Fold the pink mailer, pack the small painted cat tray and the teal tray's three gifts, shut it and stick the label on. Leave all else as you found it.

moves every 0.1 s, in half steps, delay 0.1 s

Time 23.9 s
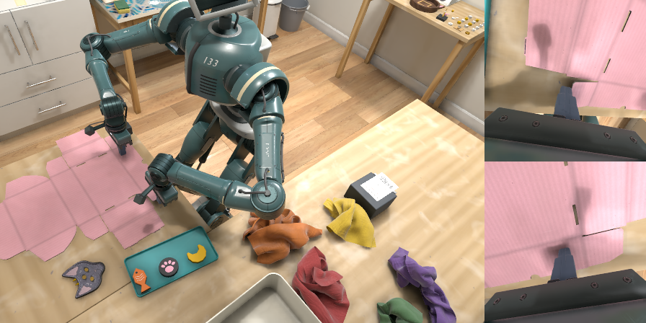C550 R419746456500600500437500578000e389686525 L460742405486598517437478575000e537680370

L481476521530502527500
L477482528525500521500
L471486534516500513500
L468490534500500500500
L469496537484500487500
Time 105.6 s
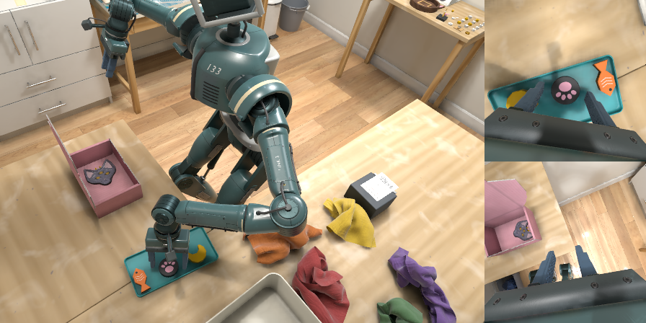C550 R407686492467592481450500587039e410661572 L474744350500597474400500499076e546673356

L500506500
hold
hold
L500486500
L500466500
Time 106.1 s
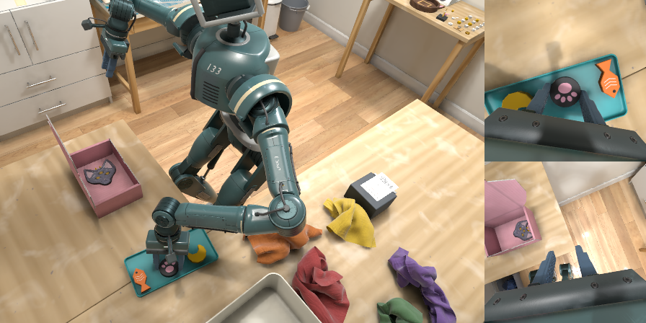C550 R407686492467592481450500587039e410661572 L474746350500597474400500499054e546674356

L500430500500500500492
L497404505
L478402519500508500500e487474494
L457418537500516500500
L435448556498526499500
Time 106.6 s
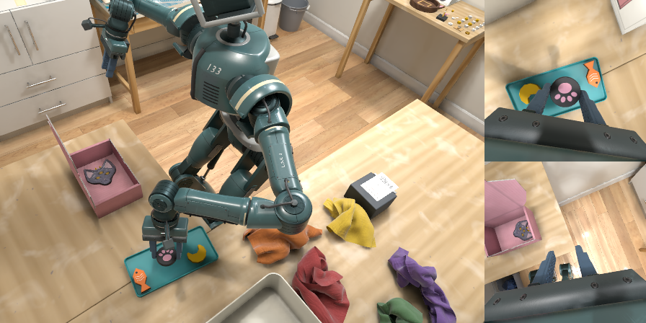C550 R407686492467592481450500587039e410661572 L472727352499597474400500502054e546669355

L421478571498536499500
L415494576500538500500
L415498576502536501500
L415500576502536501500
L415502576500536500500
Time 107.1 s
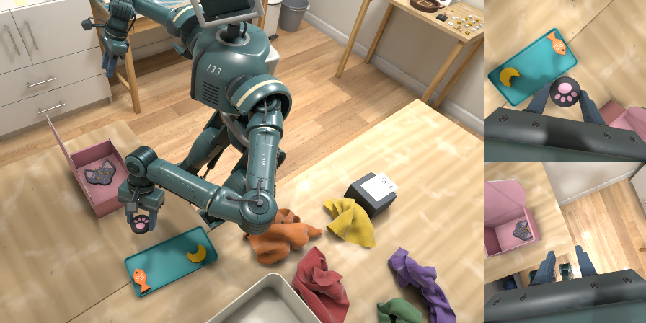C550 R407686492467592481450500587039e410661572 L452720371492597475405500532054e524671355

L415500576499536502500
L415500576501536503500
L415500576502536501500
L417500577500536500500
L417498577500536500500
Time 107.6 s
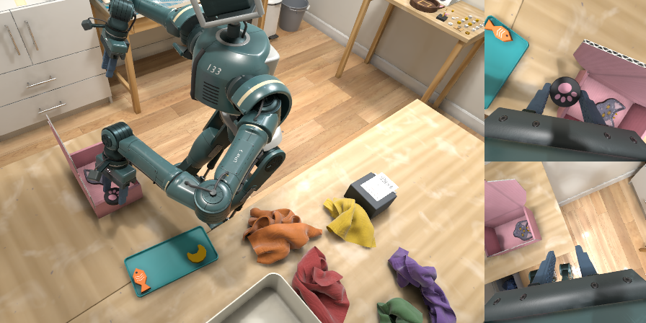C550 R407686492467592481450500587039e410661572 L431720391485597479420500560054e499672362

L423498572499534502500
L453500543501522503500
L484500514
hold
hold
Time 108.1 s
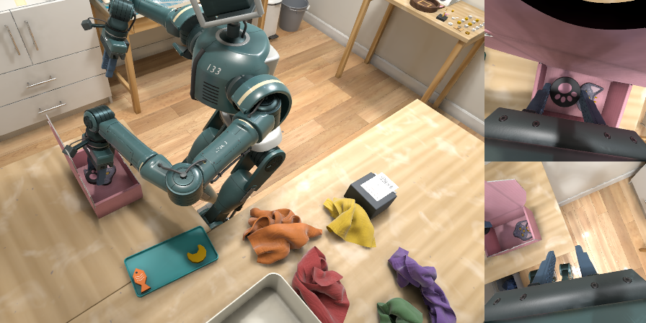C550 R407687492467592481450500587039e410661572 L413720407479597484439500579054e484672372

hold
hold
L500534500
L500568500
L500580500
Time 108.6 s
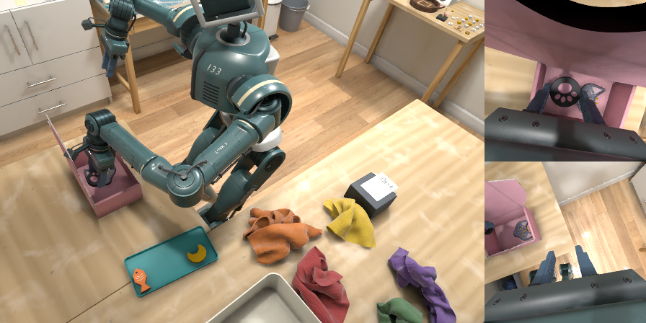C550 R407686492467592481450500587039e410661572 L413725407479597484439500579054e485673372

L500574500
L500570500
L500562500
L500544500
L500524500500500500510
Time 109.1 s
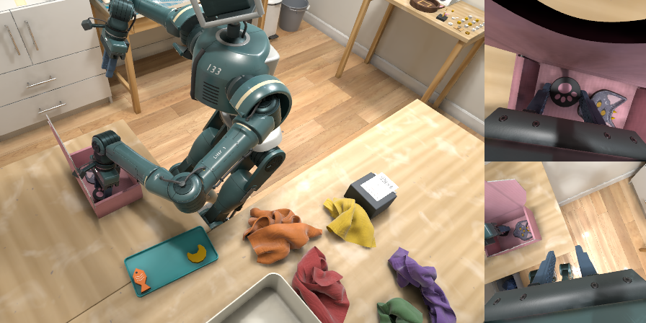C550 R407686492467593481450500587039e410661572 L413744407479597484439500579054e486683374

L500510500
hold
hold
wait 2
L500472500
L503438499
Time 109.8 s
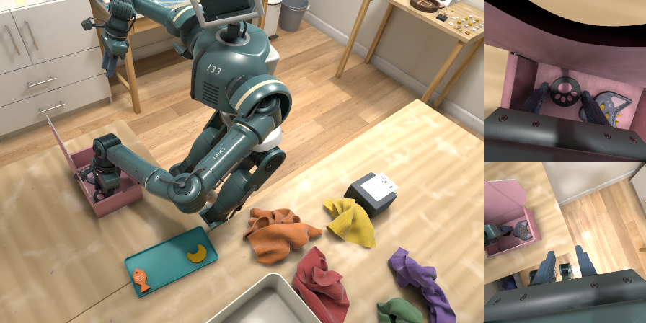C550 R407686492467592481450500587039e410661572 L413746407479597484439500579064e486684374

L504406498
L513392491501498498500
L548410474504486498500
L584444454508472495504
L604474441509464494500
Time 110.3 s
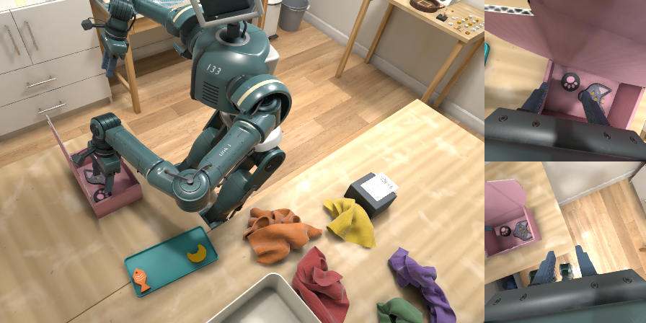C550 R407687492467592481450500587039e410661572 L418723405480597485436499577064e489673369

L610494436509462494500
L612504437510462495500
L614504438510462495504
L614504438510462495500
L612504437510462495500
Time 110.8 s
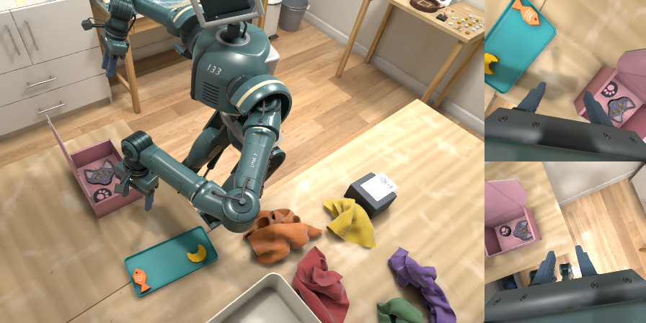C550 R407686492467593481450500587039e410661572 L447720387489599488413496550072e517672356

L612504437510462492500
L611502438510464492504
L611502438510462495500
L607508441510462495500
L585534453508472495500
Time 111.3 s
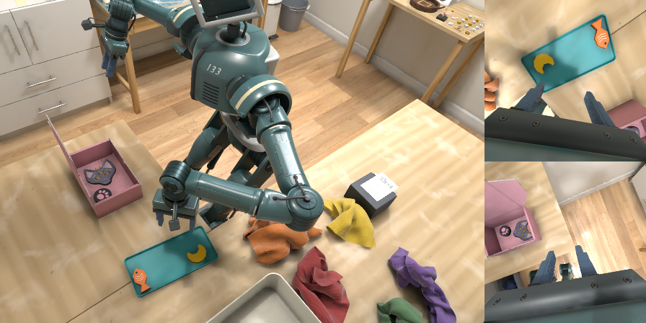C550 R407686492467593481450500587039e410661572 L481720368498600497401498512076e553667356

L560556465505482496500
L534544481502490497500
L514518493
hold
L500502500
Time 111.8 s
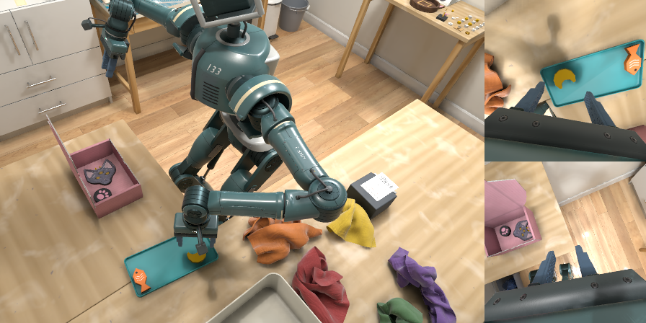C550 R407686492467592481450500587039e410661572 L493729361500600500400500499076e567663361

hold
hold
L498542499
L499582497
L499580497
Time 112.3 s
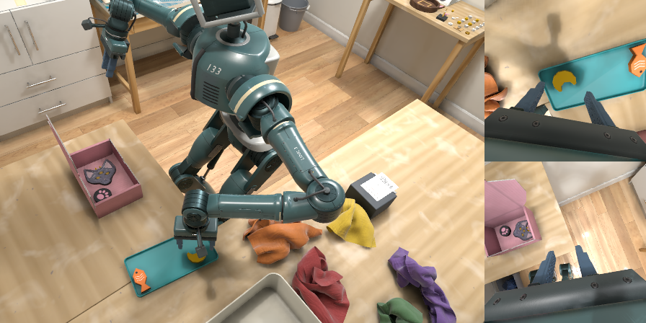C550 R407686492467592481450500587039e410661572 L493736361501600500400501500076e566664361

L500556500499500502474
L500530500
L500512500
L500504500
L500502500
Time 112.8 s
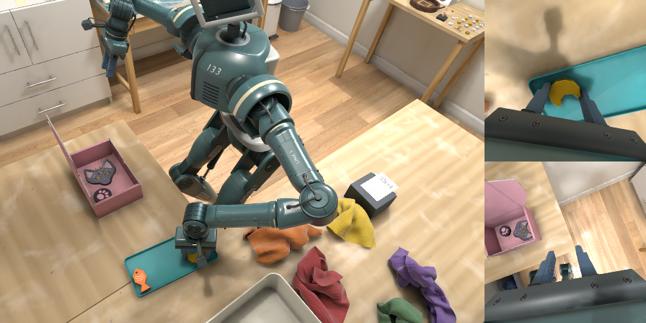C550 R407686492467592481450500587039e410661572 L493746361500600500400500499056e563667360

hold
L500502500500500500495
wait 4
L500488500
L500468500
L500428500
L498398503
L475398520501508498500
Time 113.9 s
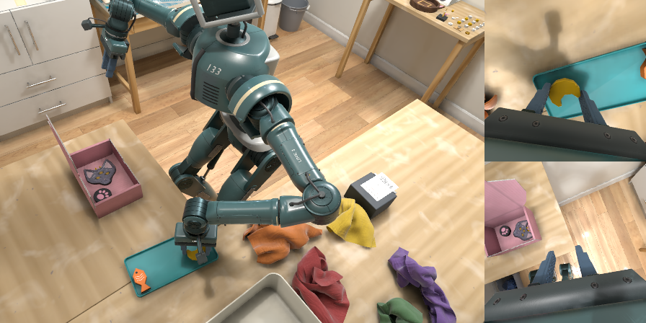C550 R407686492467593481450500587039e410661572 L493738361500600499400500499055e565665361

L450416541501518498500
L426450559500528500500e420514470
L412480570500536500500e396518469
L409496575500538500500e385524476
L408500576500536500500e381526485
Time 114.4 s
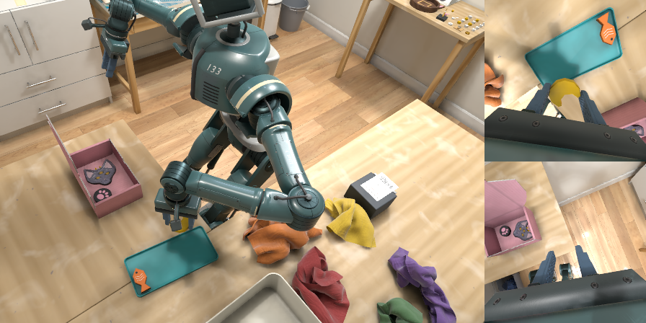C550 R407686492467592481450500587039e410661572 L480720371500600499401500516055e550667356

L406500575502536501500e373520497
L406500575502536501500
L409500575500536500500
L409500575500536500500
L409500575501536503500
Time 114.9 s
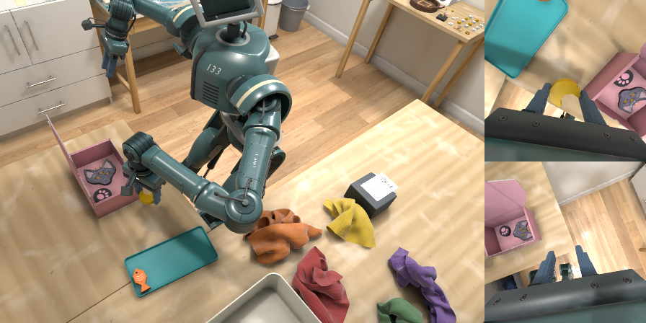C550 R407686492467593481450500587039e410661572 L452720395501600500415501552055e516673356

L409500575501534503500
L408500576500534500500
L414498571500534500500
L447498542501522503500
L482500512
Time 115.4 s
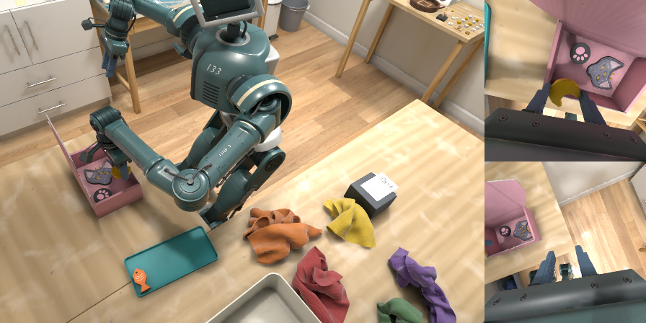C550 R407686492467592481450500587039e410661572 L428720416501600500437501577055e486673371

hold
hold
hold
hold
L500534500
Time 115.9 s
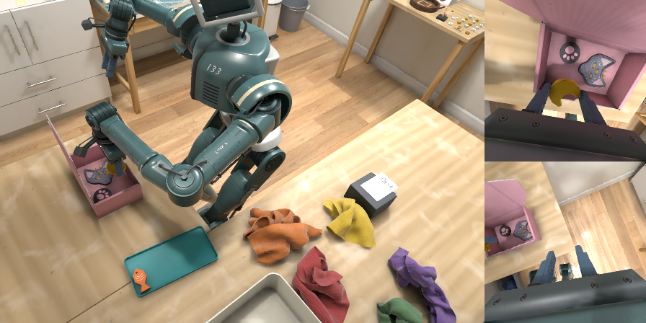C550 R407686492467592481450500587039e410661572 L425720417500600500439500579055e484673372

L500570500
L500580500
L500576500
L500570500
L500562500
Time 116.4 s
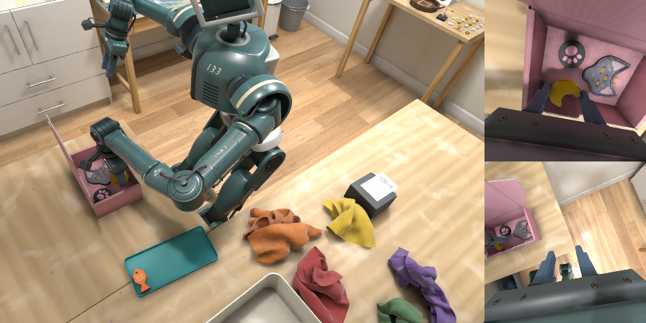C550 R407686492467592481450500587039e410661572 L425736417500600500439500579055e486681373

L500546500
L500526500500500500510
L500510500
hold
L500500500
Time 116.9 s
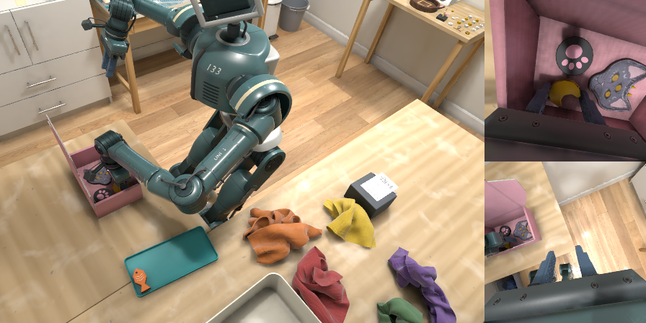C550 R407686492467592481450500587039e410661572 L425747417500600500439500579055e486685374

hold
hold
hold
hold
L500470500
L500438500
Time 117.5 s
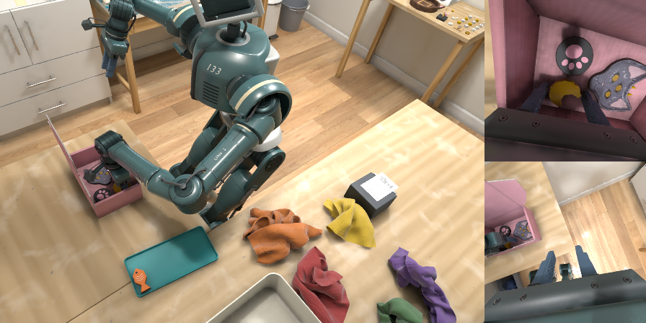C550 R407686492467592481450500587039e410661572 L425747417500600500439500579065e486685374

L502406497
L508390488500496500497
L523410465500480500500
L540444438501460498495
L554474416501446498500
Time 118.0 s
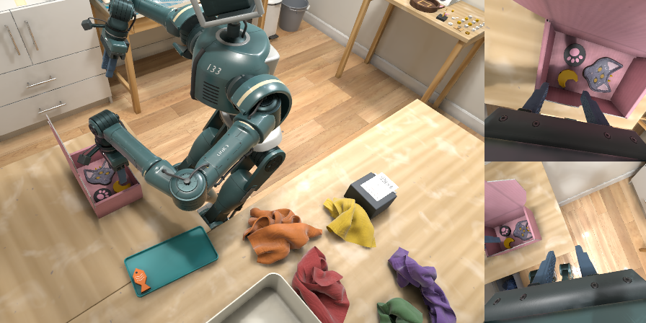C550 R407686492467592481450500587039e410661572 L428723414499600500434500575062e488675370

L563490402500438500497
L568500399500434500500
L567502396501434498497
L564502394501434498500
L556500391498434499500
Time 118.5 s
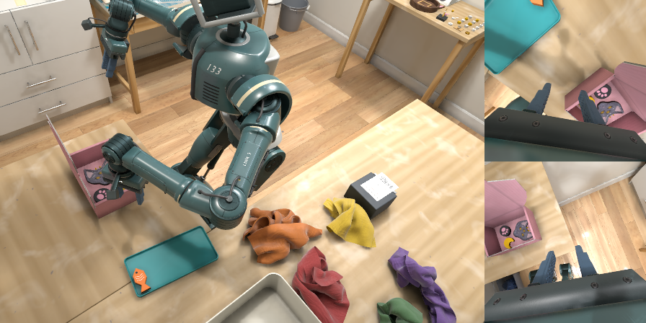C550 R407686492467592481450500587039e410661572 L444720387500600500403499526054e513673357

L546500387498434499500
L536500385500434500500
L525504388501436498500
L517510397501438498500
L510534418498456499500
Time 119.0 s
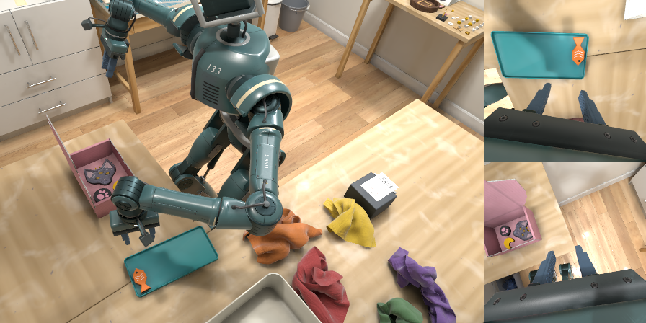C550 R407686492467592481450500587039e410661572 L455720359500600500405500469054e530671354

L506554442497476501500
L502544471499490502500
L499518490500496500500
hold
L500500500
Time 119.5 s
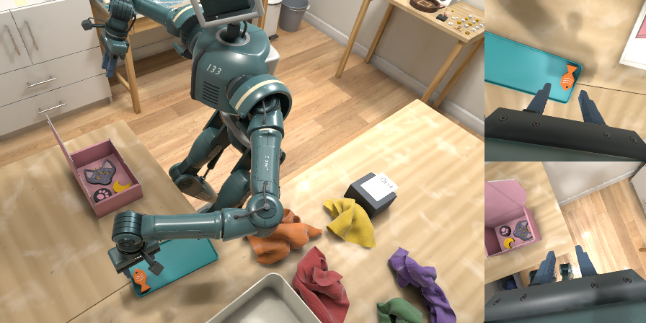C550 R407686492467592481450500587039e410661572 L457729342500600501419500442054e531673355

hold
hold
L499544497
L497584493
L498580496
L499554497499500502478
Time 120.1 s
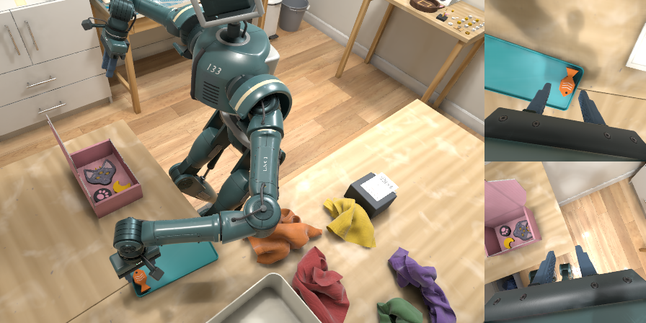C550 R407686492467592481450500587039e410661572 L457738341500600501419501442054e530677355

L500530500
L500514500
L503514502
hold
hold
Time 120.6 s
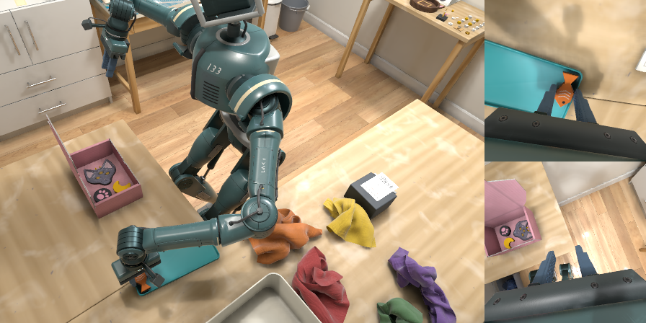C550 R407686492467592481450500587039e410661572 L456745340498600499419498442033e530679356

L505514503502500497491
hold
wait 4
L505500503
L505480503e498484496
L502438501
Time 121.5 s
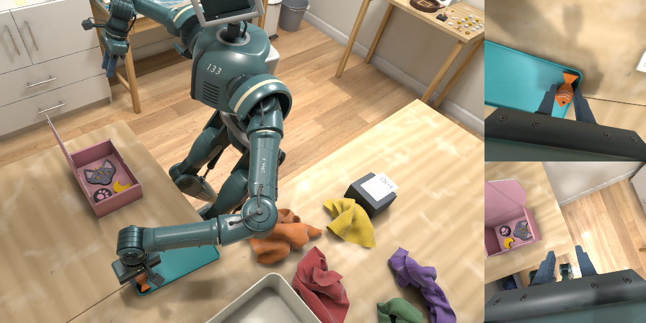C550 R407687492467592481450500587039e410661572 L457745341499600500419499442032e530679356

L501400506500502500500
L498398525500508500500
L495416552501518498500
L491448580498532499500
L485476600500544500500
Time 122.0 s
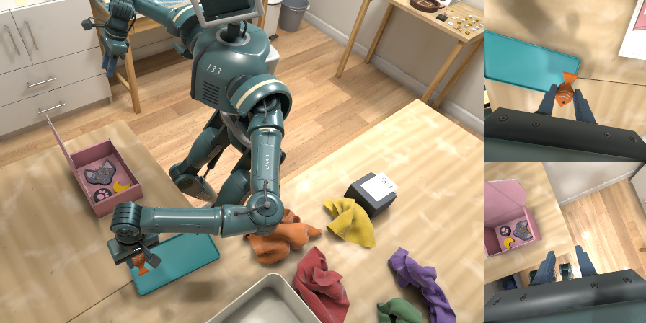C550 R407686492467592481450500587039e410661572 L457723347500600500415500448032e531671354

L478494607501550498500
L470500606501550498500
L456500602500548500500
L444500597502546501500
L434500591502546501500
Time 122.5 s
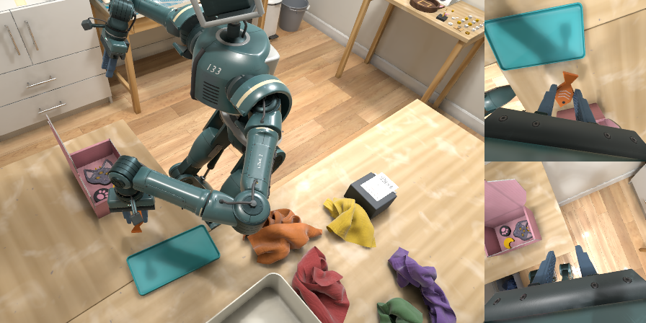C550 R407686492467593481450500587039e410661572 L451720372500600499401500486032e521672355

L429500585500546500500
L427500584500546500500
L429500585500546500500
L429500585502546501500
L427500584501546503500
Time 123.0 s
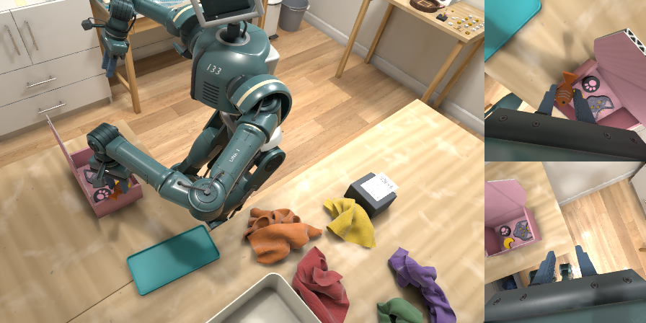C550 R407686492467592481450500587039e410661572 L431720400501600500406501535032e495674365

L426500585499546502500
L428500587500544500500
L429500585502544501500
L433500578501542503500
L460500548499526502500
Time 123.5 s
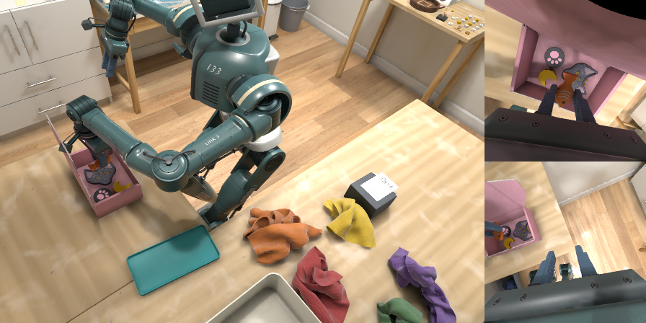C550 R407686492467592481450500587039e410661572 L411720424501600500430501571032e473672384

L487500516
L499500497502500501500
hold
hold
L500534500
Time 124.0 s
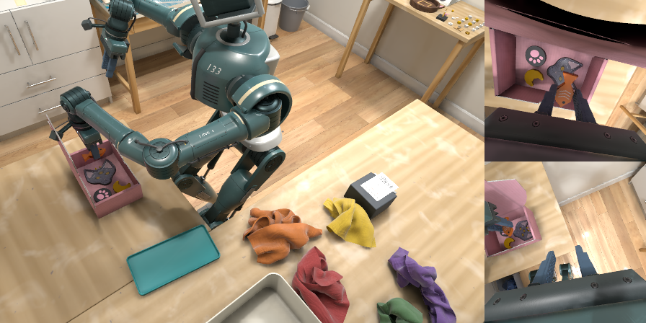C550 R407686492467592481450500587039e410661572 L405720430500600500439500579032e468671390

L500568500
L500578500
L500572500
L500568500
L500562500
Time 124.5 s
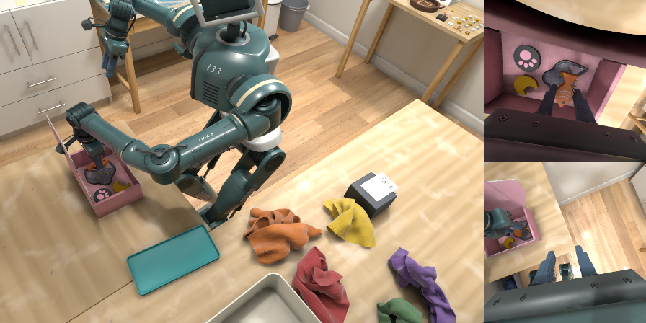C550 R407686492467592481450500587039e410661572 L405736430500600500439500579032e469678391

L500542500
L500524500500500500510
L500514500
hold
hold
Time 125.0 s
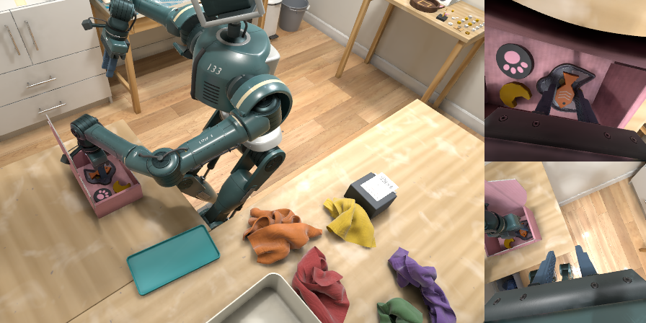C550 R407686492467592481450500587039e410661572 L406745430500600500439500579037e470683393

hold
hold
R482504472499526487500 L500478500
R467508443498552473500 L500446500
R464508430499558468500e461486413 L498416499e495480497
R466506431499560468500e472470425 L504402498500498500500e496454488
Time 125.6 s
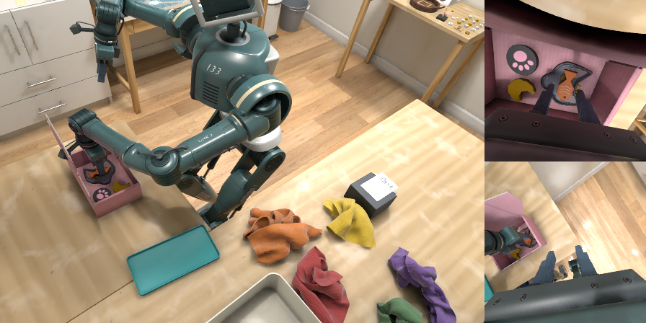C550 R403687486474595486468505595039e405661563 L405740430500600500439500579042e469680392

R465506432498560470500e480472432 L517404485500488500500
R462506433498560470500 L531410467503476499500
R462506433498560470500 L549426450506458499500
R462506433498560473500 L563436436506444499500
R449506427498560477500 L571442427506438499500
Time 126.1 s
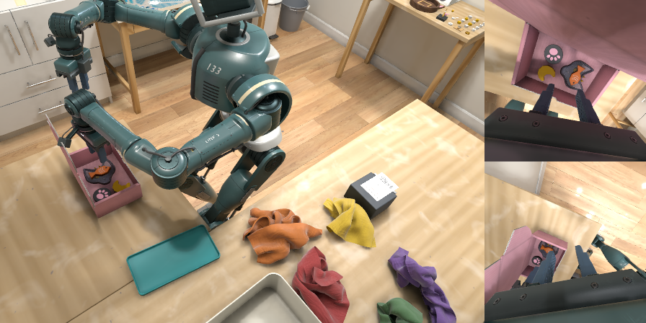C550 R392689466500600493533506594039e399657543 L414713422499600502421498562042e474670382

R435508420496560481500 L572444425507436500497
R421510416495562485500 L570444424506436502500e583468437
R419510422498560489500 L569444426506436499500e586460444
R449504453498538496500 L558448428506436499500
R481500485 L540454431507436500500
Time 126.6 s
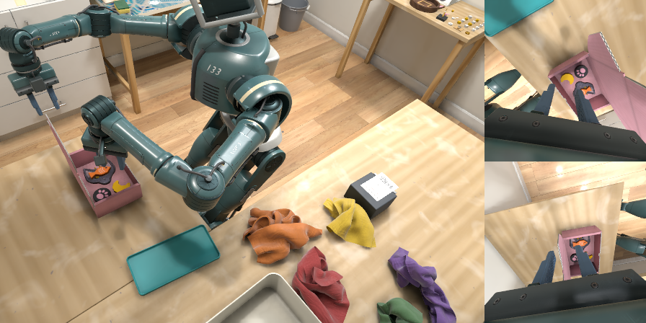C550 R375691446512599488576499565039e398657519 L431699403496600507401495511039e496663363

L508468432510438499500
L472480429511438498500
L437496431514438497500
L420506439513444499500
L446508465506466499500
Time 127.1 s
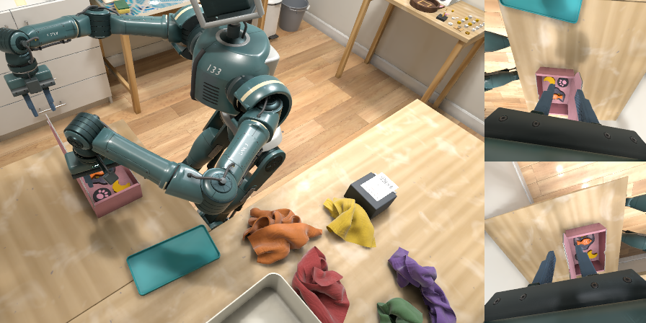C550 R372691444510599486579500561039e398657517 L426691382491599514415499447039e503660360

L480504490
hold
L500500500499500502500
hold
hold
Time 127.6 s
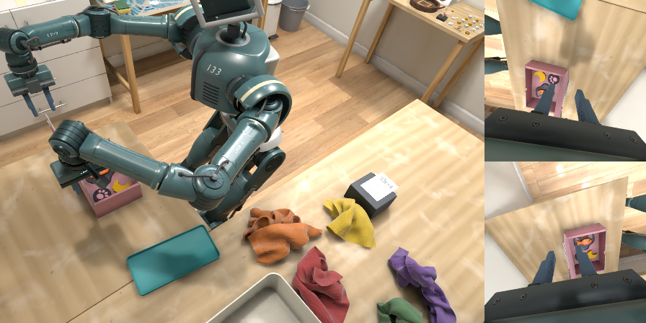C550 R372691444510599486579500561039e398657517 L422692379490599514421500439039e498660362

R502522497 L498522503
R504544493 L496544507
R505554492 L493552507
R505548492500500500461 L493548507500500500461
R503532495 L497532505
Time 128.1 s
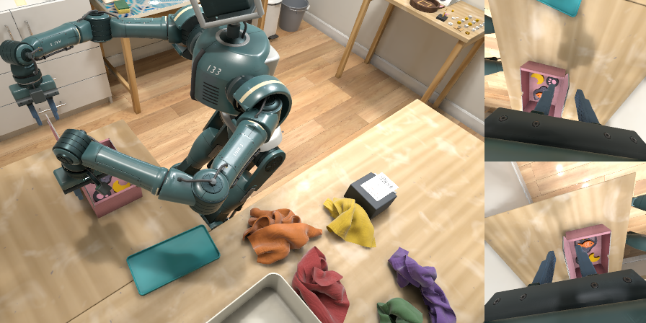C550 R373701443510599486579500561039e398660518 L421701380490599514421500439039e498663362

R501516498 L499516502
hold
hold
L500500500
R503500499500504500500 L502500501500496500500
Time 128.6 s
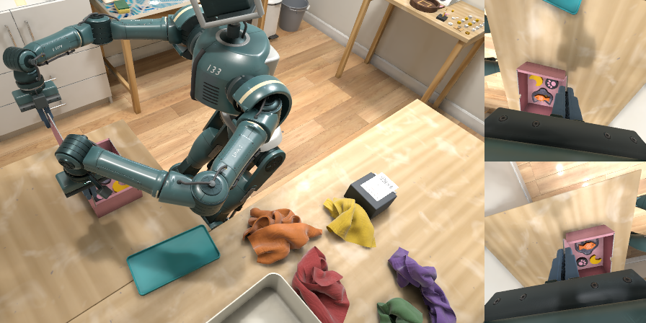C550 R373704442510599486579500561003e398663518 L420704381490599514421500439003e498665362

R509500504500524500500 L506500509500476500500
R518500509500546500500 L514500516500454500500
R522500510500556500500 L515500521500444500500
R523500508500558500500 L512500522501442498500
R524500504500558500500e498492522 L509500523503442499500
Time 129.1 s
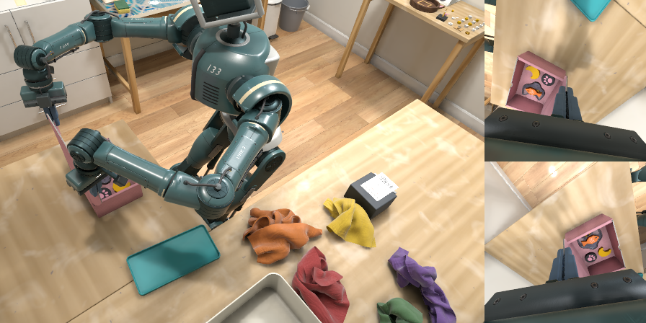C550 R377704444506599484593500536002e398663523 L423704383486598509442499419002e502666360

R525500502500558500500 L508500524503442499500
R524500499500558500500 L505500525501442498500
R524500496500558500500 L503500525501442498500
R523500494500558500500 L500500526503442499500
R523500494500558500500 L498500525503442499500
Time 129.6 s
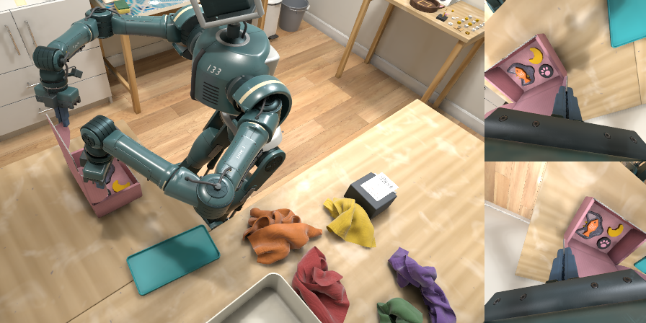C550 R383704445497599483598500481002e397662527 L425704389482598501493499400002e502666360

R523500491500558500500 L495500526501444498500
R519500489500558500500 L494500525501444498500
R519500486499558502500 L492500523503442499500
R519502486498554503500 L493502522501444503500
R523510498486540515500 L505510522490460515500
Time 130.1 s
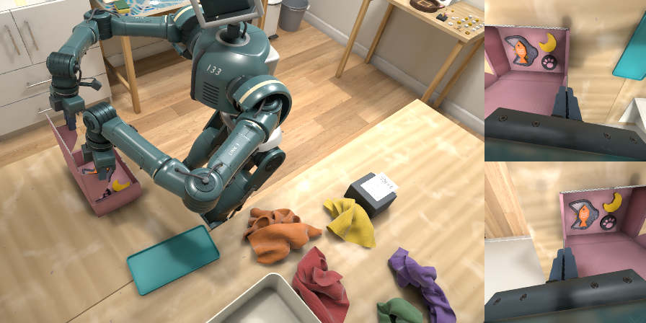C550 R389704442488599488574500432002e398661523 L423704396484598491546500411002e495665364

R527520513474524529500 L520522525479476529500
R530530524468510539500 L529530526472488539500
R529534526468504542500 L531536522470496540500e520516491
R525540523468502542500 L529540521470498540500
R522538521470502540500 L527540517471498538500
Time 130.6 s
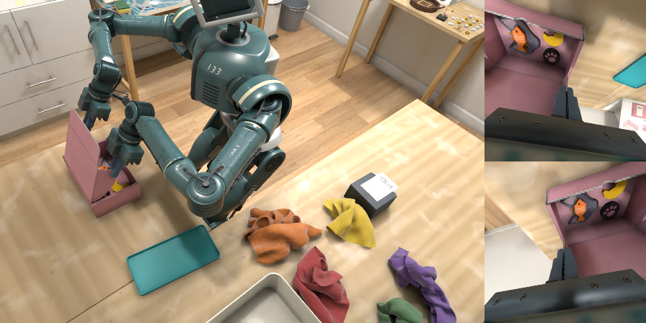C550 R398711445456584467559499419002e397666533 L429711404457583465563501422002e497668363

R513524513480502523500 L517526511483500522500
R502506504493502507500 L505510503496500507500
L500502500502498501500
hold
hold
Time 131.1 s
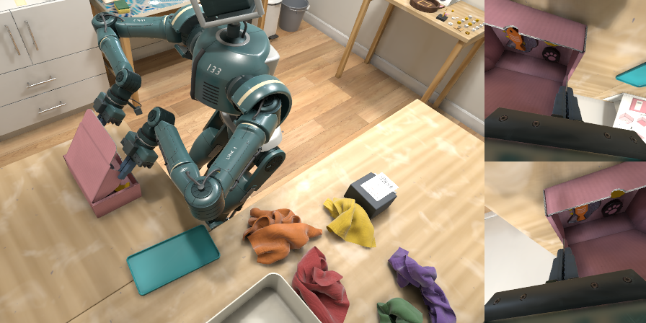C550 R401715447445572458559498419002e398672538 L432715406445572457563502423002e497673363

R497500501499502502524 L501502498
hold
hold
hold
R500500500
